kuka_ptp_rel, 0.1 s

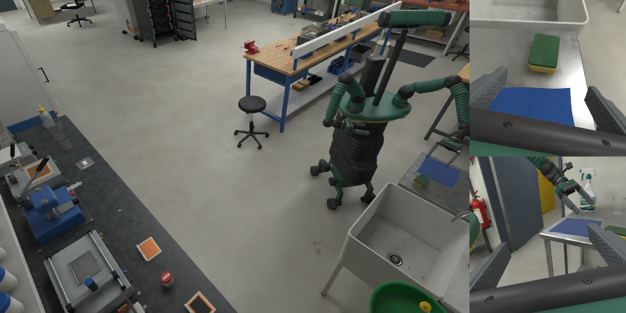R joints 65 41 5 126 48 91 5, 317 -245 193, 35 93 -9, 93 -33 13, 110. L joints 23 46 16 92 56 44 55, 625 121 119, 36 -66 -66, -91 -40 -9, 110. Torso joints 659. Base. Camera 1653 -1377 1328, -73 11 -68, 16 99 -1

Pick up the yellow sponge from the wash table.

L: PTP_REL {A1 -5.43, A2 1.73, A3 -3.13, A4 -4.76, A5 -3.57, A6 0.41, A7 7.63}
